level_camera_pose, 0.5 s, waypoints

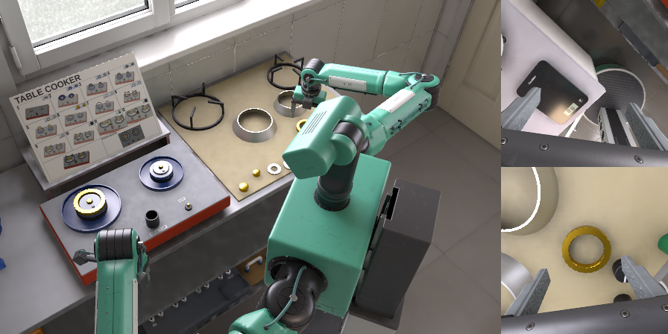R 249 1353 1447, 0 100 -1, 96 0 -28, 92. L -232 1105 577, 0 100 0, 36 0 93, 110. Base. Camera 1428, 2 75 66, 100 -3 0
R562838612500600499596500472092 L442776394500600500536500593110 B500500500

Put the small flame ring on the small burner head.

R564843613500600500596500472092
